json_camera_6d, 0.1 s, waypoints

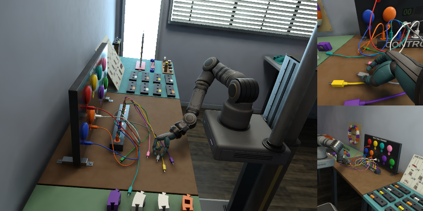R 0 217 1099, -23 90 -36, -97 -20 12, 8, tips 13 25 104, 13 55 106, 5 37 62. Base. Camera 734, 12 -87 -48
{"arm": {"position": [0.000, 0.217, 1.099], "rotation": [-0.041, -0.379, -0.924, -0.972, -0.199, 0.125], "gripper": 0.008, "thumb": [0.013, 0.025, 0.104], "index": [0.013, 0.055, 0.106], "middle": [0.005, 0.037, 0.062]}, "base": [0.000, 0.000, 0.000]}

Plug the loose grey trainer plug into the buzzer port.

{"arm": {"position": [-0.002, 0.226, 1.103], "rotation": [-0.041, -0.379, -0.924, -0.972, -0.199, 0.125], "gripper": 0.008, "thumb": [0.013, 0.026, 0.103], "index": [0.013, 0.055, 0.106], "middle": [0.005, 0.037, 0.062]}, "base": [0.000, 0.000, 0.000]}
